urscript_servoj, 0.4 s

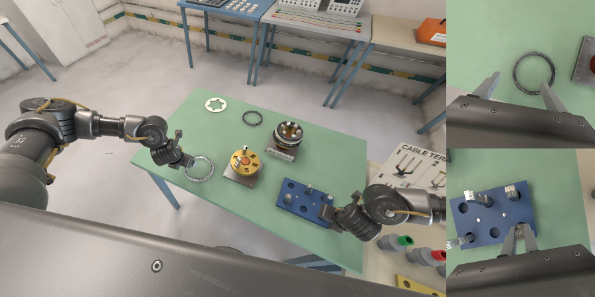R joints 67 52 -119 123 -46 -56 -19, 375 -334 61, 35 -9 -93, -25 -97 0, 15. L joints 67 41 -101 113 -58 -48 -41, 485 249 95, 42 -1 -91, -18 -98 -7, 84. Torso joints 922. Base. Camera 121 14 757, 56 11 -82, 19 -98 0
servoj([1.1756, 0.9016, -2.0845, 2.1442, -0.7963, -0.9846, -0.3288]) # right
rq_move(219) # right
servoj([1.1642, 0.7207, -1.7634, 1.9668, -1.0066, -0.8414, -0.7200]) # left
rq_move(61) # left
set_torso([0.922])
set_base([0.000, 0.000, 0.0000])

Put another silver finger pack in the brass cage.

servoj([1.3240, 0.7917, -2.1070, 2.2438, -1.1084, -0.9317, 0.0812]) # right
rq_move(255) # right
servoj([1.1631, 0.7248, -1.7625, 1.9639, -0.9989, -0.8376, -0.7300]) # left
